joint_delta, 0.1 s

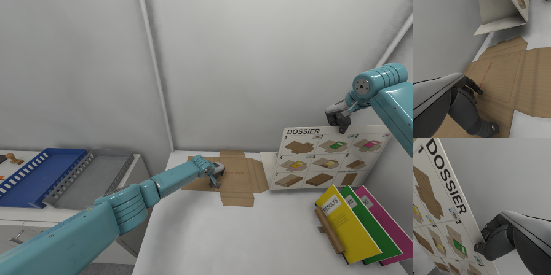R joints 67 49 -37 78 39 -93 -9, 557 -487 1176, -15 -46 -87, 97 9 -22, 0, tips 14 37 123, 20 49 124, 2 49 123. L joints 54 -3 -71 44 41 -38 13, 554 -49 865, 1 -1 -100, -80 61 -1, 48, tips 15 -4 123, 16 -89 124, 6 -43 74. Torso joints 430. Base. Camera 118 1 1497, 77 1 -64, 1 -100 0

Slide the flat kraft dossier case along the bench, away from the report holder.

R501498499498499499500500t503533483i499477486m503491494 L493515487517498506512499t497499500i500500500m500500500 B500500500
